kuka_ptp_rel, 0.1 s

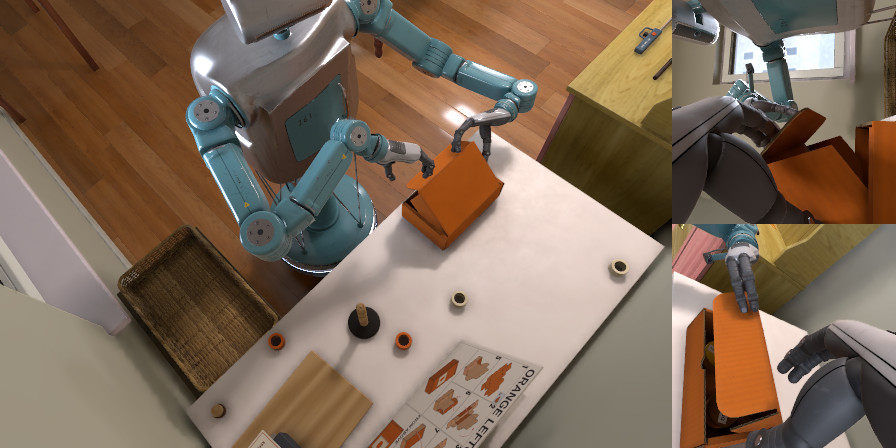R joints 87 25 -79 125 48 -76 51, 426 28 1014, 16 3 -99, 66 74 13, 64, tips 15 7 124, 21 86 125, 4 86 125. L joints 34 31 -6 69 124 -100 -131, 485 215 944, 38 -84 -38, 62 54 -57, 84, tips 14 3 124, 21 -97 125, 4 -95 125. Torso joints 293. Base. Camera 796 -459 2021, -37 24 -90, 72 69 -11

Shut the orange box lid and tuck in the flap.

R: PTP_REL {A1 -1.52, A2 -3.95, A3 -1.29, A4 -1.00, A5 -6.76, A6 -4.95, A7 8.05}
R: GRIP(64.6)
L: PTP_REL {A1 0.01, A2 0.00, A3 0.00, A4 -0.05, A5 0.01, A6 -0.03, A7 -0.02}
L: GRIP(82.3)
